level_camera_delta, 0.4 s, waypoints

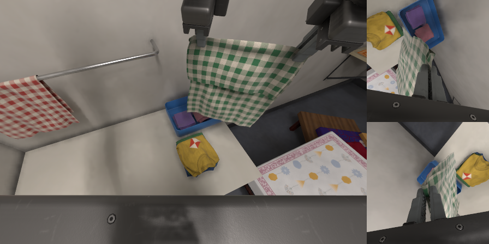R 254 158 288, 11 91 40, -25 42 -87, 9. L 45 159 348, 12 91 41, 24 -42 87, 3. Base. Head 0 56. Camera 759, 0 83 56, 100 0 0

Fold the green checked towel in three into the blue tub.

R500500500500500500496 L500500500500500500502 B500500500
